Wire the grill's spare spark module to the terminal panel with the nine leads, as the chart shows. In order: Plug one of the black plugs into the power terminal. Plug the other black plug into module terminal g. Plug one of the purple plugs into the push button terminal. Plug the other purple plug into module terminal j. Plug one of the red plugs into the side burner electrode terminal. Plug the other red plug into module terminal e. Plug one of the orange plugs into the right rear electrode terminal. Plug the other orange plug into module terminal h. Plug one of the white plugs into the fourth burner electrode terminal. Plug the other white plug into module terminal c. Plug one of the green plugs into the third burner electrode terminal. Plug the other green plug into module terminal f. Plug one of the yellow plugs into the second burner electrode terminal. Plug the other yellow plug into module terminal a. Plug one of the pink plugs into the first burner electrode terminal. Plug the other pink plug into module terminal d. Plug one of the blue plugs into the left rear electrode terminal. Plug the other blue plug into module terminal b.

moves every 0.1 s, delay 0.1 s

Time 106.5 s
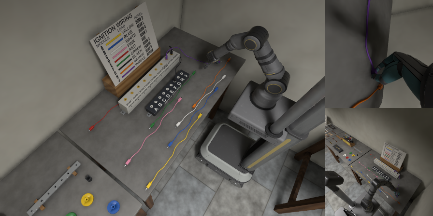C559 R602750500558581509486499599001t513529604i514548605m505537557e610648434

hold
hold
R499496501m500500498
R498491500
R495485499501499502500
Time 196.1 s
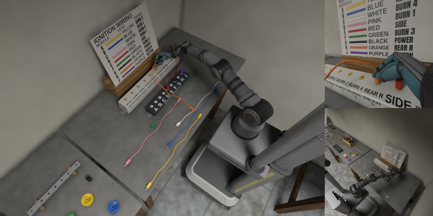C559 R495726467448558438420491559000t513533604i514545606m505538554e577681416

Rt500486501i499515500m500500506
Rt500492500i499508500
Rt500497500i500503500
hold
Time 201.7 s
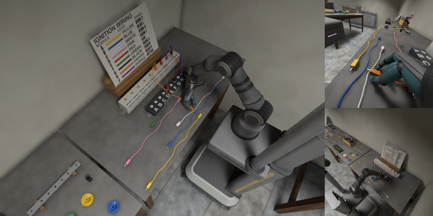C559 R549751404536584459425500434011t513523605i513556606m505537562e576654399

Rt500505500i500494500
Rt500505500i501494500
Rt500505500i501494500
Rt500504498i501494498
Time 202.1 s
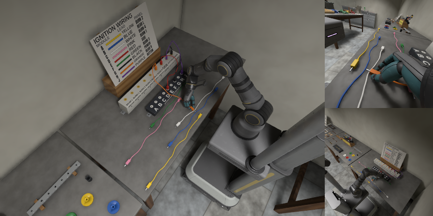C559 R549751404536584459425500434004t513527605i513550606m505537562e576654399

Rt501513495i502486494m500500498
Rt502522491i504479490m500500497
R500499500t503524490i504478489
R500495501t502517493i503484493m500500497
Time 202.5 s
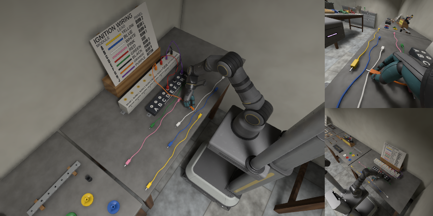C559 R549751404536584459425500434001t513528604i513548605m505537560e576654399

R499491502501500501500t501511497i501491497
R499485504502500502500t501510497m500500497
R498480506503500503500
R499478510506499506500i502490496m500500497
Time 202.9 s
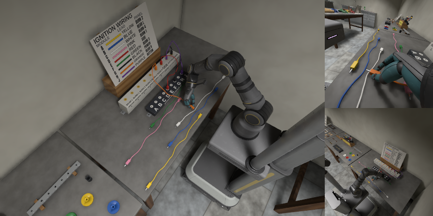C559 R549747405535585461425500434002t513528604i513549605m505537557e577652398

R499479514509498509500
R500483517512498513500
R501487519513498515500m500500498
R501490520515498516500
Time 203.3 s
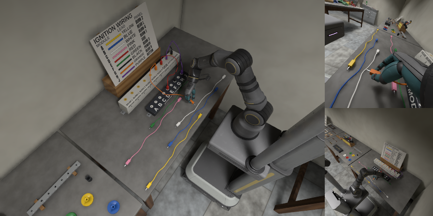C559 R548741409526592470426499432002t513528604i514549605m505537555e582646394

R501490520515497516500
R501490520516497517500
R502491520515497517500
R501491521516498517500
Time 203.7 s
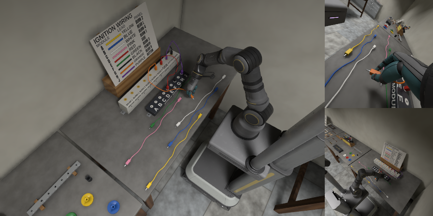C559 R548738417507599488429497430002t513528604i514549605m505537553e588641392

R501492521516498516500
R501492520516497516500
R502492520515497516500
R501492520515497517500
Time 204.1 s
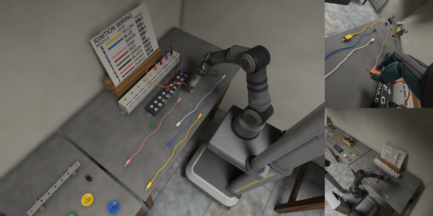C559 R547734426483598510433496426002t513528604i514549605m505537553e594637389

R501492521515498517500
R501492521516498517500
R501492521516498516500t502511497m500501499
R501493521516497516500
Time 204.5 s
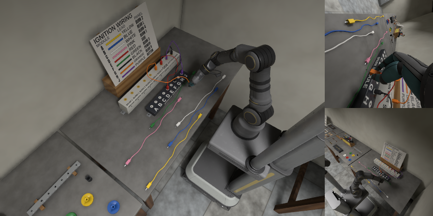C559 R547731434463589527436496424002t513528604i514549605m505537553e598636389

R501493521515497517500
R500494521515497517500
R499495521515498516500
R494498522513498514500
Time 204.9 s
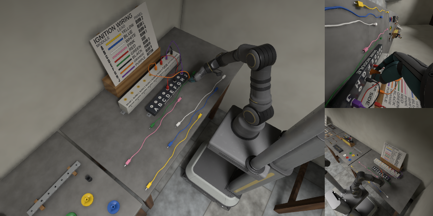C559 R546728442444572541439498421002t513528604i514549605m505538552e600636392

R489501523511498511500
R480506525507499508500
R475510525505500505500
R473513522t502512496i501489496
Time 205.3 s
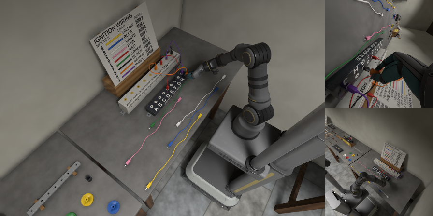C559 R541729451435559548441500419002t513528604i514549605m505538552e599640398

R476513519501500501500t503514495i502486495
R482510513t503517494i503484494
R488507509t502515495i502486495
Rt501510496i501490496
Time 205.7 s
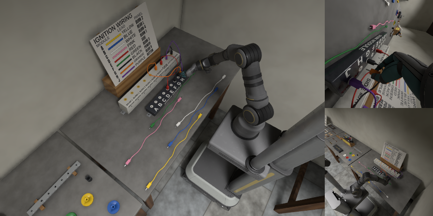C559 R533733457434557549441500419002t514529604i515549605m505538552e594647404

R498501502
hold
hold
hold
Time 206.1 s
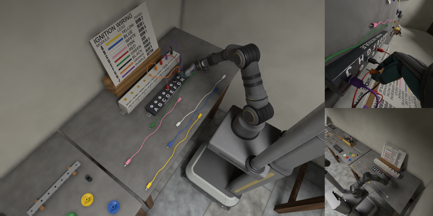C559 R532734458434557549441500419002t514528604i513549605m506538552e593648405

hold
hold
hold
hold
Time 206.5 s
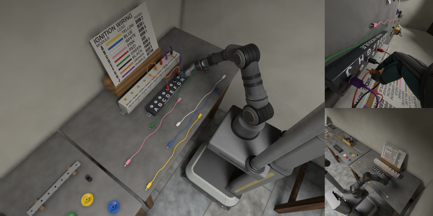C559 R532734458434557549441500419002t514528604i513549605m506538552e593648405

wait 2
R498503500501500499500
R497506501
R497507501501500499500
R499506501
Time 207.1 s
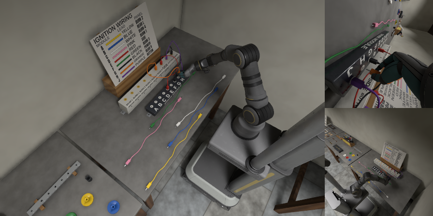C559 R531735458434557549441501419002t514528604i513549605m506538552e593648406

R500505500
R500505500
R500505500
R500506501
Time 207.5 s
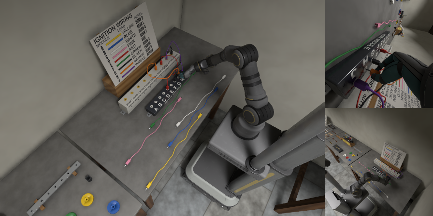C559 R531737458434557549441502419002t514528604i513549605m506538552e592650407

R500506500
R500507500
R500508500t501511497i502488496
R500509501t502514496i503486495
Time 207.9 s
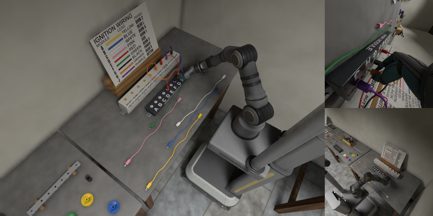C559 R531739458434557550441502419002t513529604i513549605m506538552e592651407

Rt503516495i503483494
R500505501t504518493i503481492
Rt505519492i503478490
Rt506522491i504476489
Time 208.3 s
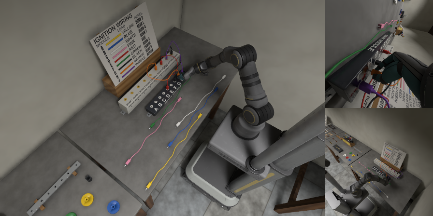C559 R531740458434556550441502419001t511530604i515549606m505538552e592652408

Rt506521491i503476488
hold
Ri505477489
hold
Rt506518493i504481492
R500501501t502507498i501492498
R500499500t500499500i500501500
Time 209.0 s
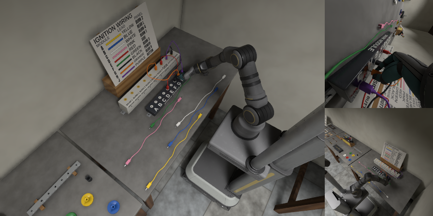C559 R531740458434557550441502419001t511530604i513549605m506538552e592652408

hold
R499498500t500498500i500501500
R499493501t500498500i500502500
R499488501t500496500i500504500
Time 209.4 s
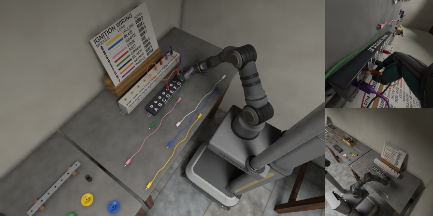C559 R531740458434557550441502420004t511528604i513551606m506538552e592651408

R499485502
R499486502t501498500m500499504
R499491501m500499503
Rt502500500m500499504
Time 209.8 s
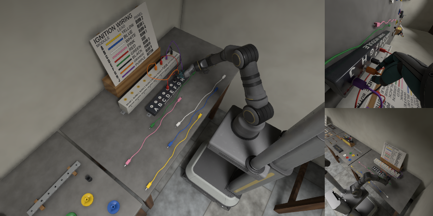C559 R531735458434557550441502419010t511524604i513555606m506538553e592649406

R500499500m500498504
Rm500500506
hold
Rt500501501i500496500m500501504
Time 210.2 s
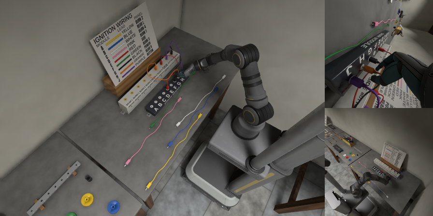C559 R531734458434557550441502419009t512524604i513555606m506536559e593648406

Rt500503501i500493500
Rt500504500
Rt500506500i501493500
Rt500505500i501493500
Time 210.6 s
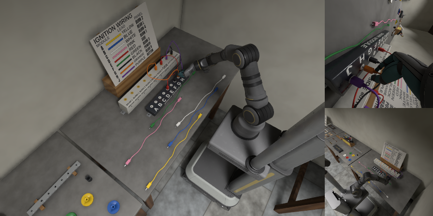C559 R531734458434557550441502419004t513526605i513550606m506537563e593648406

Rt500505500i501493499
Rt500505500i500496499
R501502501t500506498i501492497m500500499
R501505501t501512496i502486495m500500498
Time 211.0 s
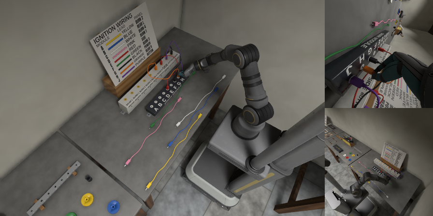C559 R531734458434557550441502419000t512530605i514545606m506537563e593648406

R501508501t502517493i503481492m500500497
R501511501t503520493i504481492m500500497
R502513502m500500497
R503515502m500500497
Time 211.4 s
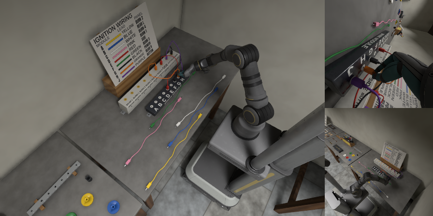C559 R531735458434556550441502419000t511531605i514543606m506537560e592649406

R503516502
R503515503i504480491m500500497
R504515502
R504517502
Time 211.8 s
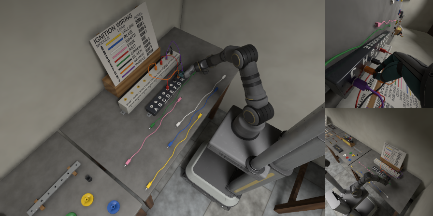C559 R531737458433555550441501419000t510532604i514545606m506537557e592650407

Rm500500498
hold
R502510502
R501503502m500501499
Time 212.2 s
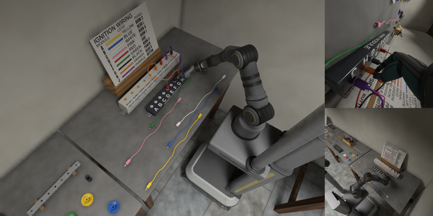C559 R531737458433555550441501419000t510533604i513545606m506537554e592651408

R501499501
R501496501
R501496500
hold
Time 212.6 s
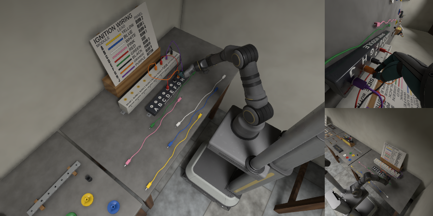C559 R531736458434557549441502419000t512533605i514545606m506538553e592650406

hold
R502498500
hold
R501499500
hold
hold
hold
R500499500
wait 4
R501499500t501514494i503484493
R502498500t501503498i501496498m500499504
Rt500491500i499510500m500500505
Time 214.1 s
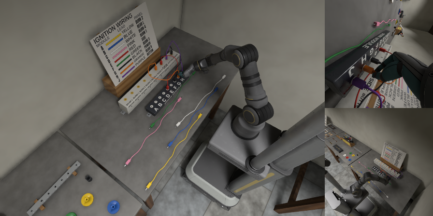C559 R531736458434557549441502419000t513533605i514544606m506538553e592649406

R503498500t500488500i499515500m500498507
Rt500487500i499516499m500500506
Rt500493500i499509500m500499503
Rm500500502
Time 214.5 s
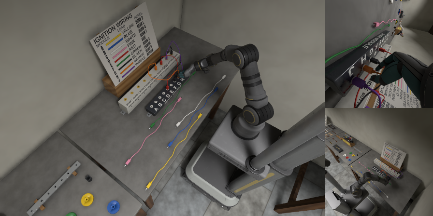C559 R531735458434557550441502420011t513522604i513556605m506536560e593649406

hold
R500499500i500499500
R501498499
R505494496
R509490493
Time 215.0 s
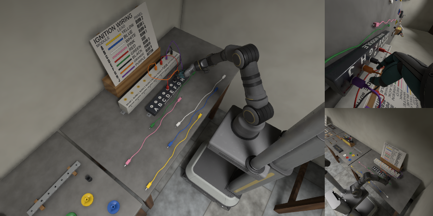C559 R532735458434557550441502420016t513519604i513560605m506536562e593649406

R516485488
R523479483
R527475479
R529473479
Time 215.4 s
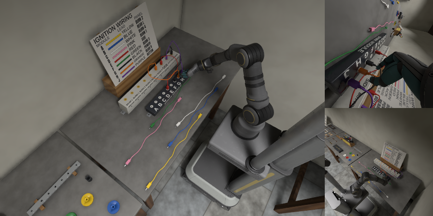C559 R537730454434557550441502420016t513519604i513559605m506536562e596644401

R525477482
R519483486
R511490492
R505495496
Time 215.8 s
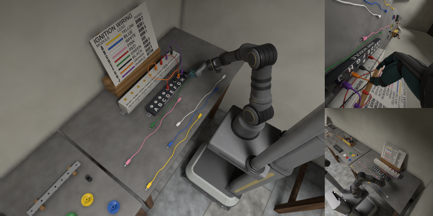C559 R546722447435557550440502420016t513519604i513559605m506536562e602636392

hold
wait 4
R499500501
hold
hold
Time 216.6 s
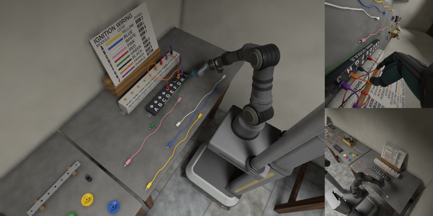C559 R547720446434557550441502419016t513519604i513559605m506536562e603635391

hold
B500501500
B502510500
B505524500
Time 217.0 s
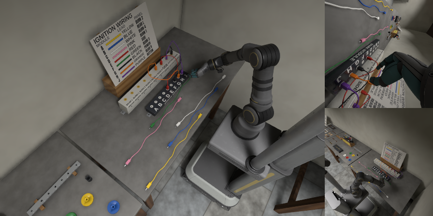C559 R547720446434557549441502419016t513519604i513559605m506536562e603636391

B507537500
B507541500
B506534500
B503518500
